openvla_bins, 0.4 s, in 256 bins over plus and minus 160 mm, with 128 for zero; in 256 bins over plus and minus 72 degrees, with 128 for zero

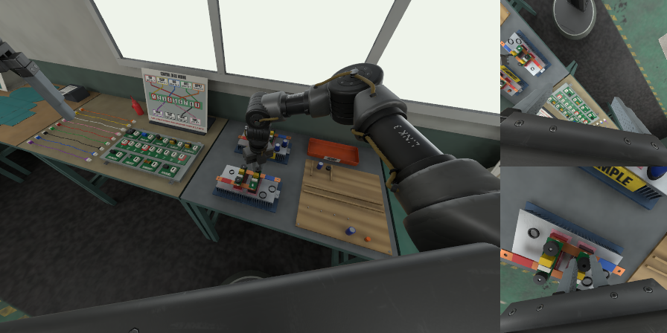R 31 5 731, 0 61 79, 93 -29 22, 23. L -366 -75 274, 0 61 79, -94 28 -22, 110. Base. Camera 1532, 0 -61 -79

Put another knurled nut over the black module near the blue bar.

128 129 130 128 128 128 1 128 128 128 128 128 128 255 128 128 128
